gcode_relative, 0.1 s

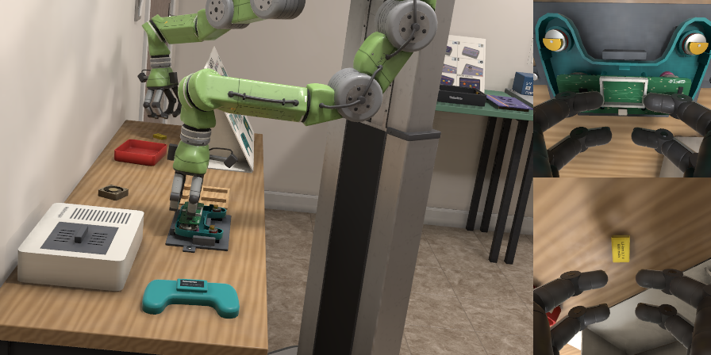R 135 -613 863, -7 20 -98, -94 -34 0, 24, tips 18 -20 131, 18 20 130, -18 20 130, -18 -20 131. L 438 9 842, 5 -5 -100, 60 80 -1, 35, tips 18 26 131, 18 -25 131, -18 -17 128, -18 17 128. Base. Camera 1200 1224 1380, -59 -75 -30, -80 59 11

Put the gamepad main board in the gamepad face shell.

T1 G91 G1 X0.0 Y0.0 Z0.0 A0.0 B0.0 C0.0 S23.5
T2 G91 G1 X0.3 Y0.1 Z-1.3 A0.0 B0.0 C0.0 S20.1
